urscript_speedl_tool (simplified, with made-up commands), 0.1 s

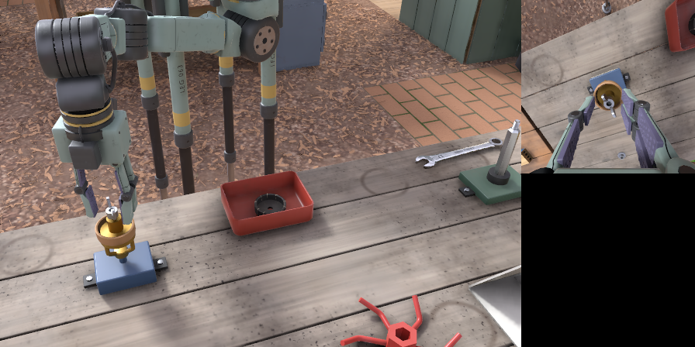R -222 501 579, 0 100 0, 100 0 -4, 43. Camera 648, 0 61 79, 100 0 0

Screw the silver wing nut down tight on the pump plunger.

speedl(in_tool([0.000, 0.000, 0.000, 0.00, 0.00, 0.03]), a=5)
rq_move(242)
